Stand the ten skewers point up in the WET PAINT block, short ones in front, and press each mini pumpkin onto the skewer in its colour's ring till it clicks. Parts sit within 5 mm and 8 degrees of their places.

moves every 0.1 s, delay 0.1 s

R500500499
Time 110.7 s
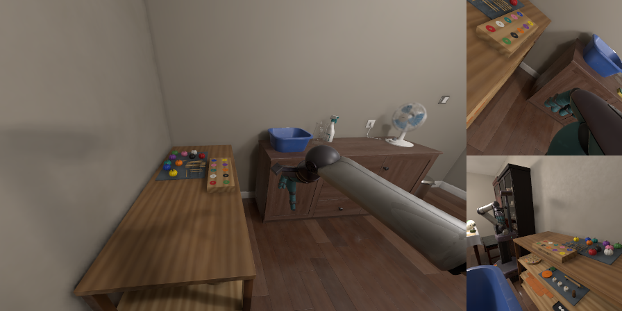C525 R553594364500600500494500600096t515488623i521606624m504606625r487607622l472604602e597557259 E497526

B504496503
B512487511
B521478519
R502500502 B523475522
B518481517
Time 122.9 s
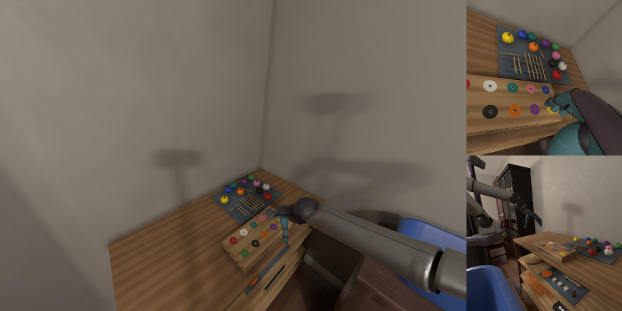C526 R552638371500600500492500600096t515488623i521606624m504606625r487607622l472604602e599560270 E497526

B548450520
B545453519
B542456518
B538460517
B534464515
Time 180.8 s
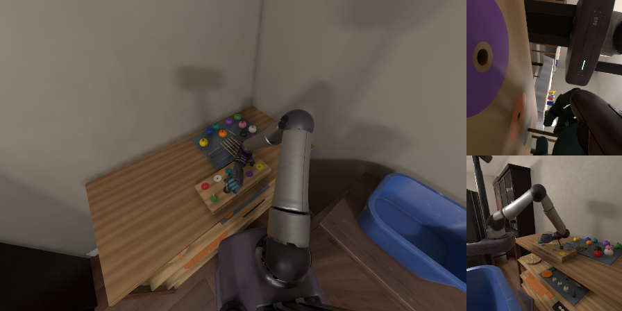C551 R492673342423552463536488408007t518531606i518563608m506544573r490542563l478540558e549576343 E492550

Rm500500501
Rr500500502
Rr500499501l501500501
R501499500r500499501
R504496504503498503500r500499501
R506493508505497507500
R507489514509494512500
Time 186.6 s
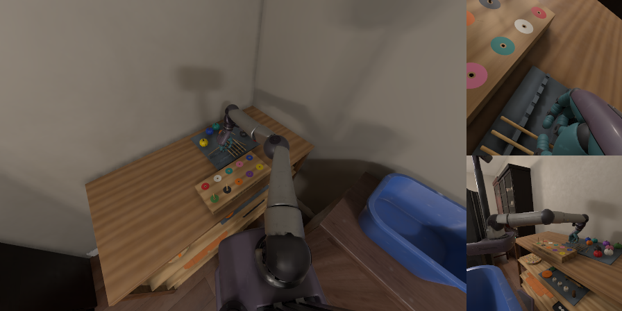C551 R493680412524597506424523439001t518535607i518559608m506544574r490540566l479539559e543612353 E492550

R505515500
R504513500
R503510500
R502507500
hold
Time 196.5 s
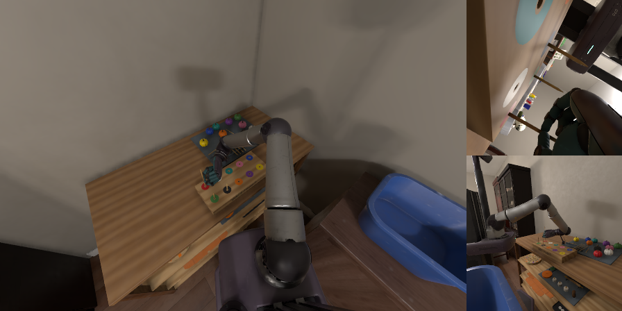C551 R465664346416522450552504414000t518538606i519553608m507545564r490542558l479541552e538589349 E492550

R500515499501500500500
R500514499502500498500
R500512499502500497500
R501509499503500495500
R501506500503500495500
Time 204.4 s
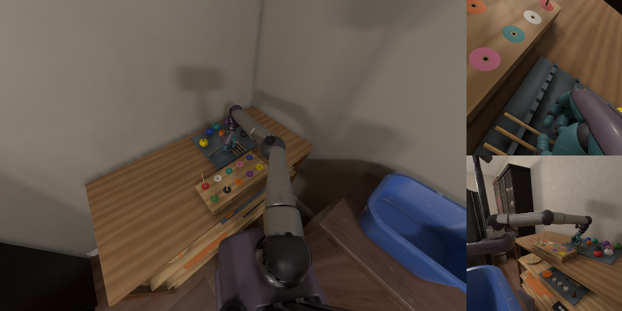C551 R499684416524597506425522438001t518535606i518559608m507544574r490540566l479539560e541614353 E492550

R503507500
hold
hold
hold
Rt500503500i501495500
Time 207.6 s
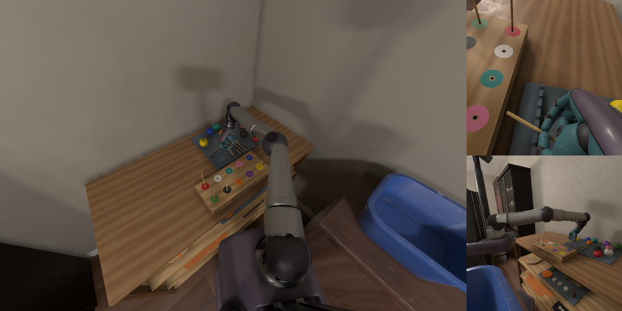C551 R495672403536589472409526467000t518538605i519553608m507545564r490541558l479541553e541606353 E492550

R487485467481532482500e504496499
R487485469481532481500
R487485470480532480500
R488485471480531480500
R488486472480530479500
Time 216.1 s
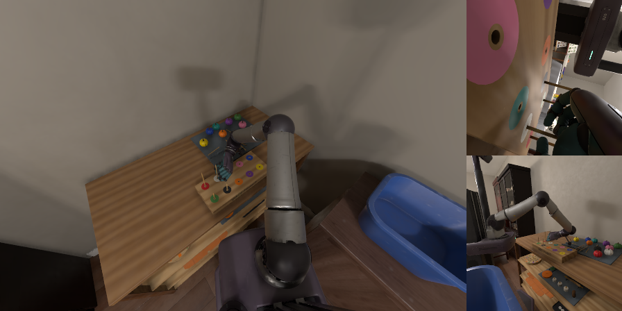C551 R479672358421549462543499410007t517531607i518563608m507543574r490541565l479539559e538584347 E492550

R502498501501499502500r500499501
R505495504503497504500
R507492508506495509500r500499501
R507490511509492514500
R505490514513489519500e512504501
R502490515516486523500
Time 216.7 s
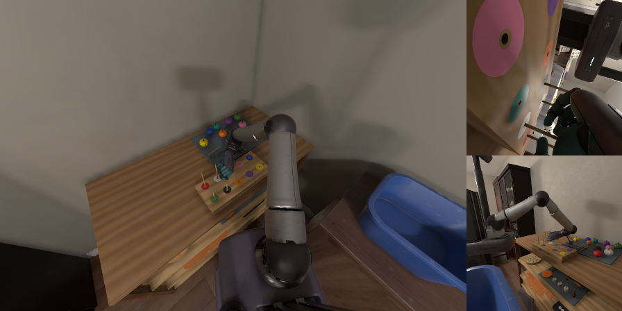C551 R481670361419544461547510412007t517531607i518563608m507543574r490540566l479539560e541584347 E492550

R500490516518483527500
R498491516519481528500
R498492515519481529500t501501500i500499500
R497493514519480529500t501504499i501497499m500500498r500500498l500501498
R497492513519480529500t500501500i500499500m499500500r500501500l501500500
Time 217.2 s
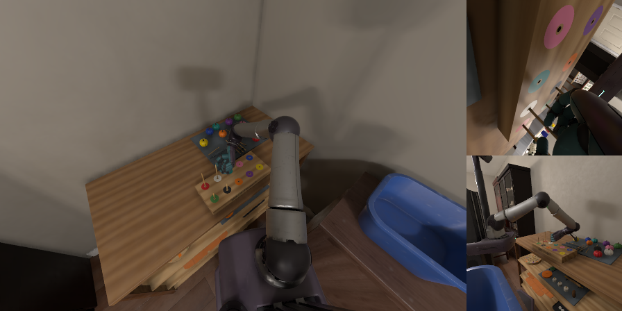C551 R480666367417524449555548432006t517532607i518563608m507543574r490540566l479539560e544587348 E492550

R497492513519479529500t500503499i500498499m500500499r500500499l500500499
R497493512519479528500t500501501i500498501m500500502r500500501l500500501
R498494511519479528500t500500499i500498500m500500501
R498494510518478528500t500502499i500497499m500500498r500500497l500501498e504513503
R499495510518478528500t500500499i500499500m500501500r500500501l501500500
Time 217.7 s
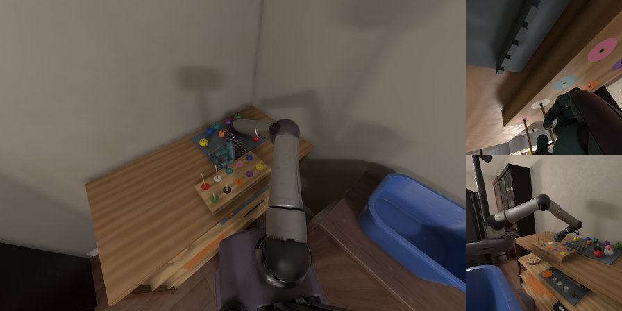C551 R479663371429508430544582464002t518534606i518560608m506543574r490540566l478539559e545591349 E492550

R500495510518477528500t500502499i500497499m500500499r500500499l501500499
R501496510518477527500t500499500i500500501m500500502r500500502l500499501
R502496509518476527500t500500501l500500501
R502498510518476526500i500502501
R503498510518475526500i500501500
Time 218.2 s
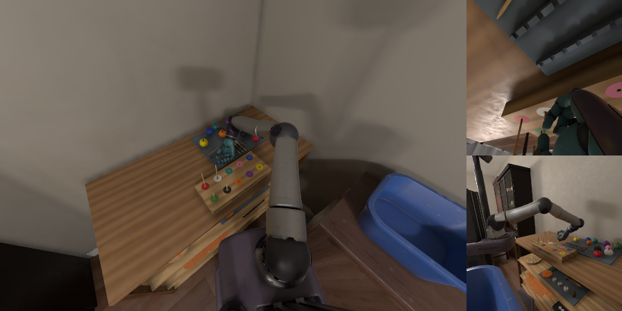C551 R480661375452504412516599497001t518535606i518558608m506543574r490540566l479539559e545595350 E492550

R504499510518475525500
R505500510518474525500
R505500510518474525500
R506501511518473525500
R507502512518473524500
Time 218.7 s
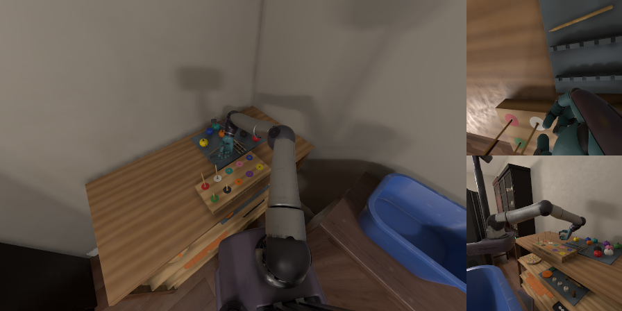C551 R483662379482516403478595520001t518535606i518559608m506543574r490540566l479539559e544599351 E492550

R508503513518473523500
R508504514518472523500e496511502
R509504515518472522500e497511502
R509505515518471522500
R510506516518471521500
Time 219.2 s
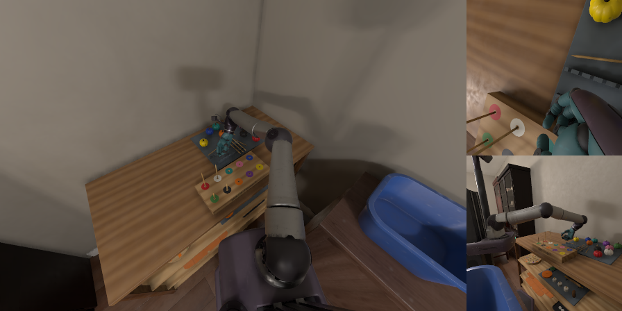C551 R487664385510538408441576525001t518535606i518559608m506543574r490540566l479539559e543602352 E492550

R510506517518470521500
R510506518518470520500
R511507519518469519500
R511508520517469519500
R511508521517469518500
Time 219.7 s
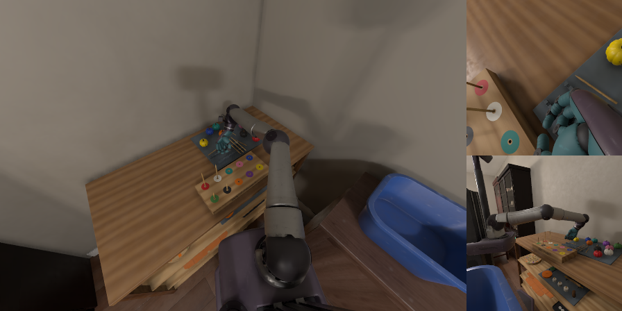C551 R491668393530564429415551510001t518535606i518559608m506543574r490540566l479539559e541605353 E492550

R511508522517468517500
R512508523518468517500
R512508524518467516500
R512508525518467516500
R512509525517467515500
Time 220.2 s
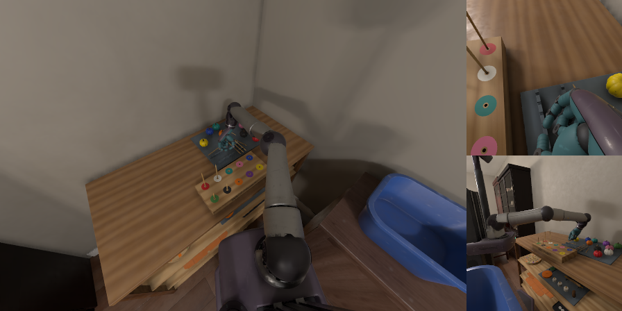C551 R496672404536585462407531480001t518535606i518559608m506543574r490540566l479539559e538607353 E492550

R512509525517467514500
R513510524516469512500
R511509521514472510500
R510509517511477508500
R508509513509483506500
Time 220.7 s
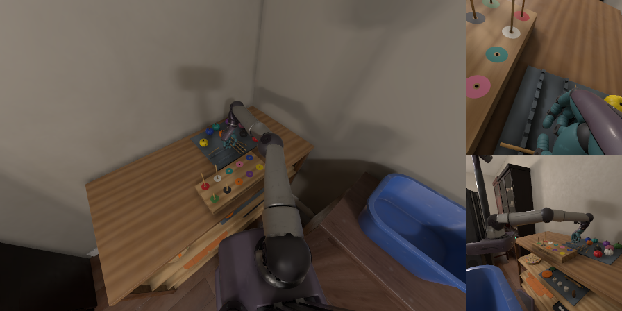C551 R500677415529596496418523448001t518535606i518559608m506543574r490540566l479539559e537610353 E492550

R506507508506489504500
hold
hold
hold
hold
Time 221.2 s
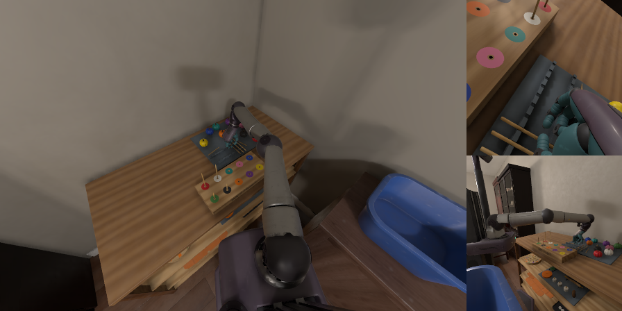C551 R502679419524597506424523439001t518535606i518559608m506543574r490540566l479539559e537611353 E492550

R503505499500499500500
R505511499
R506516499
R505516499
R504514499
R504511500
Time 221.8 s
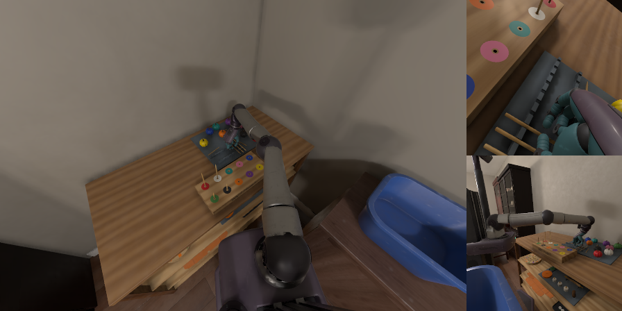C551 R503684419524597506425523438001t518535606i518559608m506543574r490540566l479539559e536614353 E492550

hold
R502504499
hold
hold
hold
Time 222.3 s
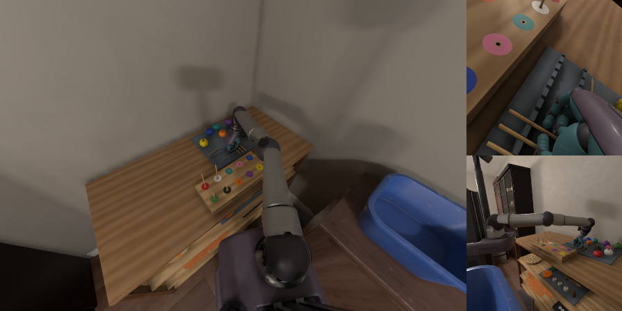C551 R504686419524597506425523438001t518535606i518559608m506543574r490540566l479539559e536615353 E492550

Rt500504500i500495500
hold
hold
Rt500502500i501495500
Rt500499499i500498499
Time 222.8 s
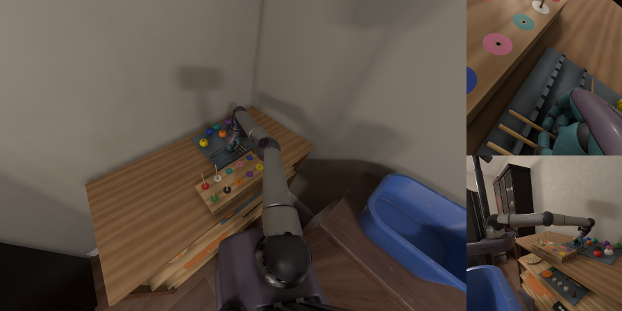C551 R504686419524597506425523438000t518538606i519555608m507543574r490540566l479539559e536615353 E492550

Rt500501498i501497497m500500497r500500497l500500497
R501499499
R501496499t501504499i501496499m500500497r500500497l501500497
R501493499m500500497r500500497l501501498
R501488499t500503499m500500497l501501498
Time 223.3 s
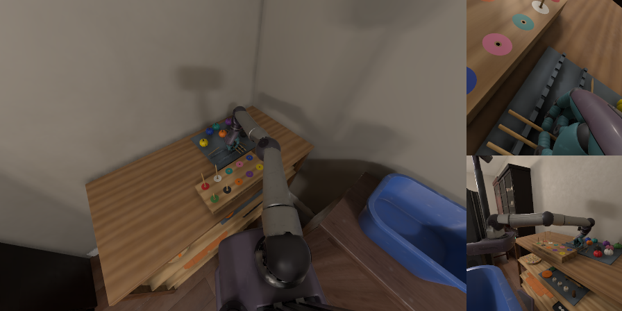C551 R504686419524597506425523438000t518539605i519554608m507543570r490540562l479540556e536615353 E492550

R501484499i500496498m500500497r500500497l500500498e503496499
R501481499m500500497r500500497l500500498
R500481498m500500497r500501498l500500498
R500486498r500501498l500501498
Rm500501498
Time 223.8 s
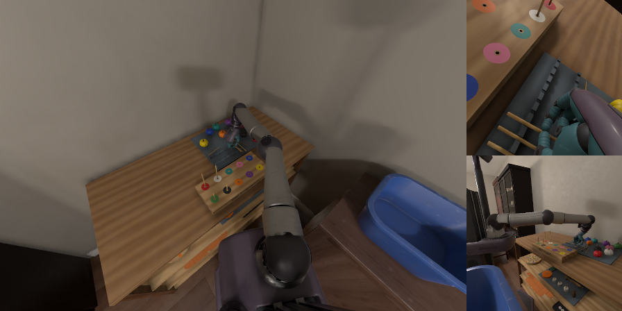C551 R504680419524597506425523438000t518539606i519553608m507543566r490541559l479540553e538613353 E492550

hold
Rr499502499
R501499499
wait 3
R500497496499503500500
R500494493497508499500
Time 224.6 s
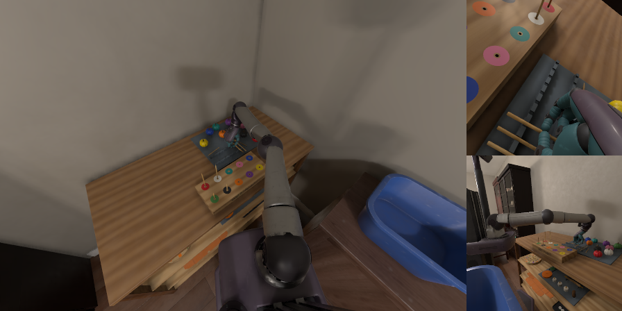C551 R504679419524597506424523439000t518539606i519553608m507545565r490543557l478541552e538612353 E492550

R499491489493514497500
R499490485490520495500
R497489482487526492500
R496488479485530490500
R495487477484533489500
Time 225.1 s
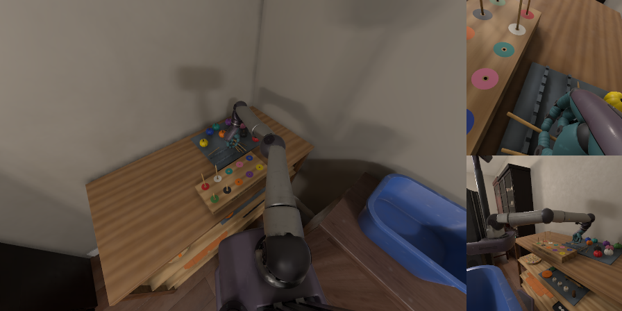C551 R503676413531594485412522458000t518539606i519553608m507545565r490543557l478541552e540610353 E492550

R495486476483534488500
R495487476482534488500
R494487476481534487500
R493487477480533486500
R493486478480533486500
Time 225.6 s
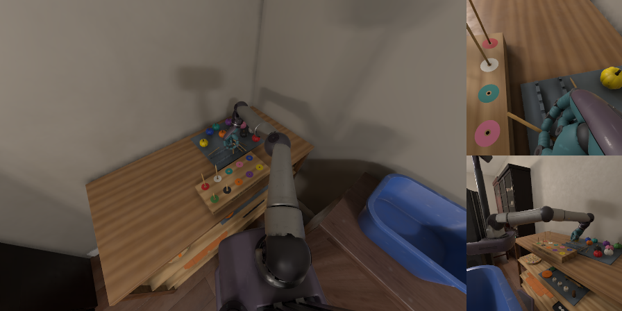C551 R501670403530580449406533495000t518539606i519553608m507545565r490543557l478541552e544607353 E492550

R493486479480532485500
R493486480480532484500
R492486481479531483500e507498497
R492486483479531483500
R492487484479530483500
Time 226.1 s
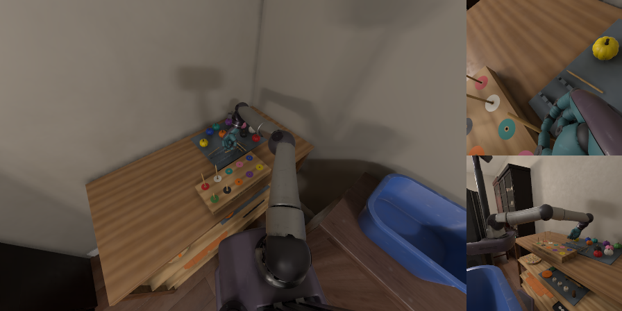C551 R497664394516556419419555522000t518539606i519553608m507545565r490543557l478541552e548605352 E492550

R492487484479530482500
R493488484478529481500
R493488485478529480500
R493489487478528480500
R493489488478528480500
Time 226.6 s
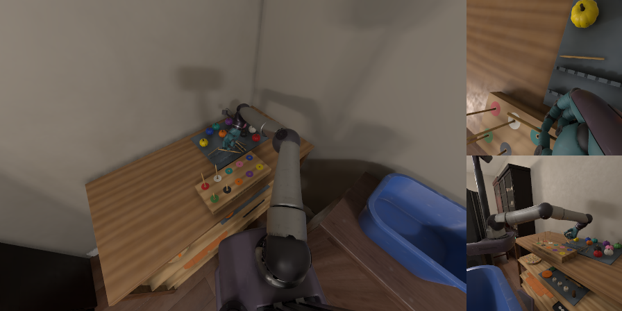C551 R493658387491529405448581529000t518539606i519553608m507545565r490543557l478541552e551601351 E492550

R494490489477527479500
R495491489477526478500
R495492490477525478500
R496493490477525477500e506495498
R497494490476524477500e505495498
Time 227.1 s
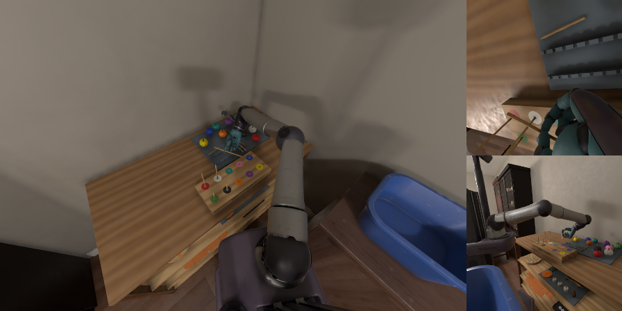C551 R489653384461506408483598513000t518539606i519553608m507545565r490543557l478541552e553597350 E492550

R498494491476524476500e504494498
R498496491476523476500
R499497491476522476500
R500498491476521476500
R501498490476521475500
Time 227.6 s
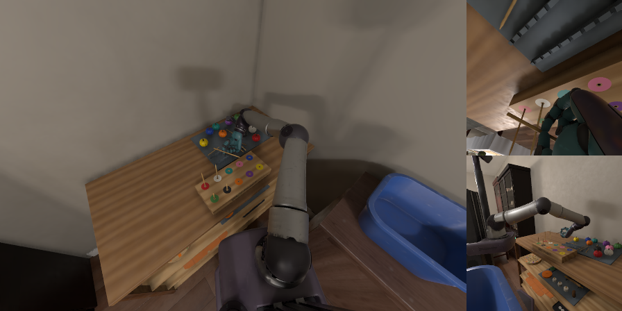C551 R487652381434495425516597480000t518539606i519553608m507545565r490543557l478541552e554594348 E492550

R501498490475520474500t501502499i501496497
R502500489475519474500
R503500489475518474500
R504502489475518474500
R505502488475517473500e500493498
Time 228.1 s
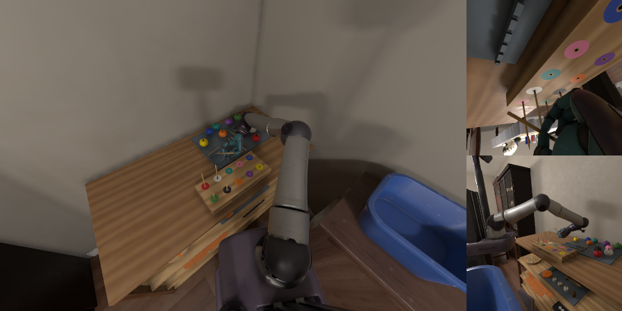C551 R487652378416501446537574443000t518538606i519553608m507545565r490543557l478541552e554589347 E492550

R506503488474517473500
R507504487474515473500
R508505486475514474500
R507506487477512475500
R507506487480511478500
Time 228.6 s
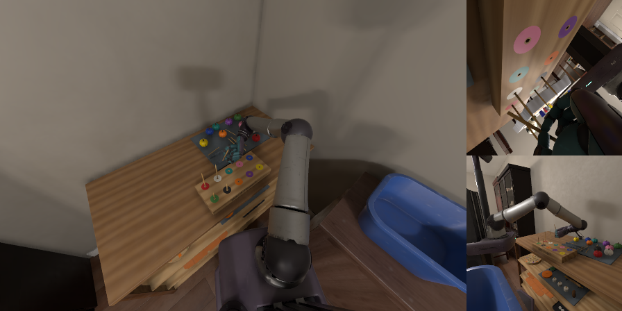C551 R489655374409518462542534416000t518538606i519553608m507545565r490543557l478541552e553587346 E492550

R506507489482509480500
R506508489484508483500
R505510491487506486500
R504510493490504489500
R503507495493503493500
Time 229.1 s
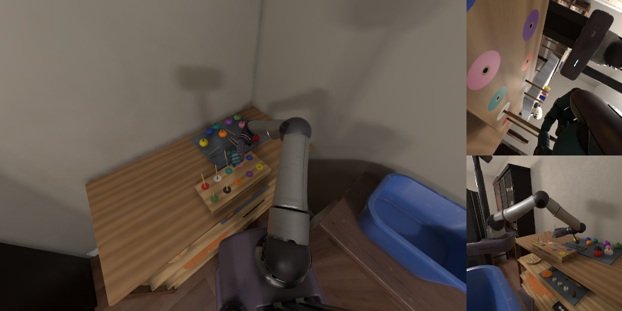C551 R492659370411531466537506407000t518538606i519553608m507545565r490543557l478541552e552586347 E492550

hold
hold
R501500499
hold
hold
R501504499501499502500
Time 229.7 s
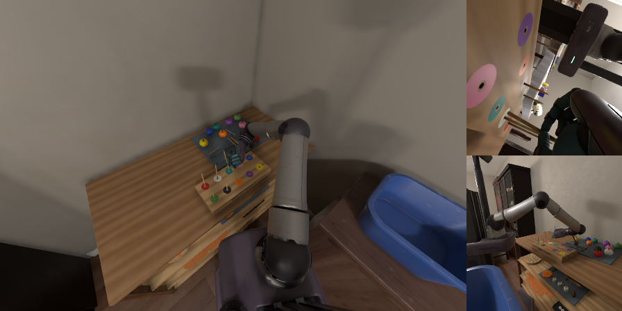C551 R492660370412533467536501407000t518538606i519553608m507545565r490543557l478541552e552587347 E492550

R501508498502499503500
R501511498502499503500
R501510498
hold
R501503499500500501500
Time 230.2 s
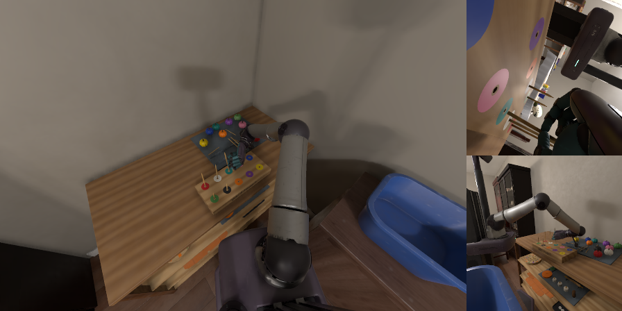C551 R492663370411531466536504407000t518538606i519553608m507545565r490543557l478541552e552589348 E492550

hold
hold
R500499499
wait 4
R500499498
hold
hold
